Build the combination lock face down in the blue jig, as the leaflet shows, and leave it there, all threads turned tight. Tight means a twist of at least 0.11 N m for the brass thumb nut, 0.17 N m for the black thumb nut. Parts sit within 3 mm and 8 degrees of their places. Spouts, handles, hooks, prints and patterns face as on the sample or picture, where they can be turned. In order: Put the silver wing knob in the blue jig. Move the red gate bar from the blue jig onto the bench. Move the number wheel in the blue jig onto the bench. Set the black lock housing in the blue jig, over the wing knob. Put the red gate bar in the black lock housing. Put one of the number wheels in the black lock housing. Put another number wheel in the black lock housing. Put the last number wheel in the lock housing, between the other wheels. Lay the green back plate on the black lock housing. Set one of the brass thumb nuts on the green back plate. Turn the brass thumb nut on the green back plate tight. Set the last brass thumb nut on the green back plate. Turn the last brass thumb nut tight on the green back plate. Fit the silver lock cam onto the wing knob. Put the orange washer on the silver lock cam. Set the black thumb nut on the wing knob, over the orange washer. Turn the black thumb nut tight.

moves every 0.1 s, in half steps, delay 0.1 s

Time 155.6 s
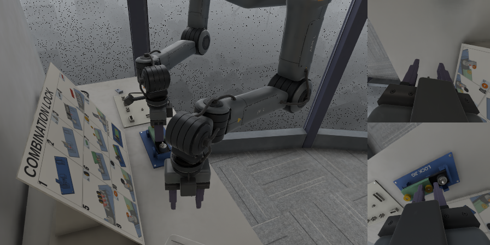C537 R482636412500600500512500401026e513580489 L503629341500600500400500494049e573582398

R500500500500500500484
hold
hold
hold
hold
hold
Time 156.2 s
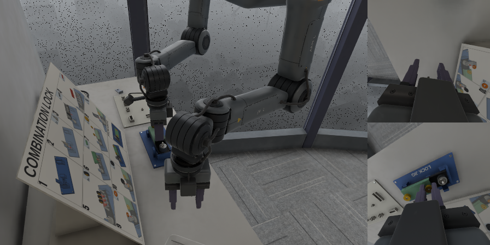C537 R482636412500600500512500401017e513580489 L503629341500600500400500494049e573582398

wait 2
R500500500500520500500
R500500500500544500500
R500500500500570500500
R500500500500594500500
R500500500500604500500
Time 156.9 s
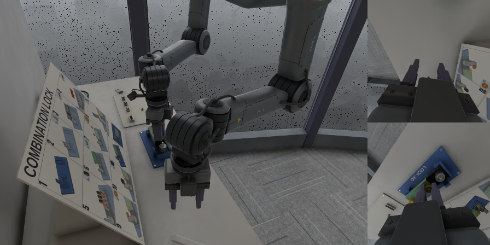C537 R481636412500600500471500404017e513580491 L503629341500600500400500494049e573582398

R500500500500606500500
R500500500500606500500
R500500500500606500500
R500500500500606500500
R500500500500606500500
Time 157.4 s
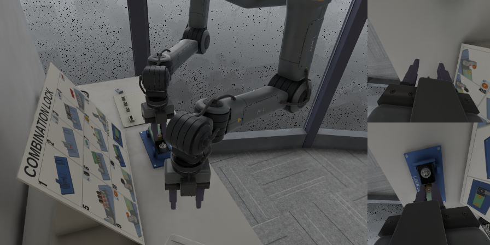C537 R481636412500600500403500474017e514581496 L503629341500600500400500494049e573582398

R500500500500606500500
R500500500500606498500
R500500500500606498500
R500500500500606500500
R500500500500606500500
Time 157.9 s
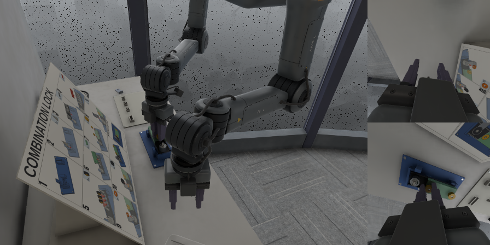C537 R481636412500600500427500568017e513581497 L503629341500600500400500494049e573582398

R502500500500606500500
R502500500500606500500
R500500500500606500500
R500500500500608498500
R500500500500608500500
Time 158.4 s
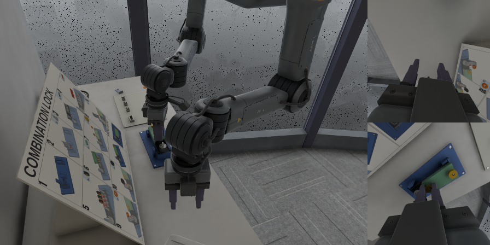C537 R481636412500600500519500598017e511581496 L503629341500600500400500494049e573582398

R500500500500608500500
R500500500500606500500
R500500500500592500500
R500500502500574500500
R500500502500552500500
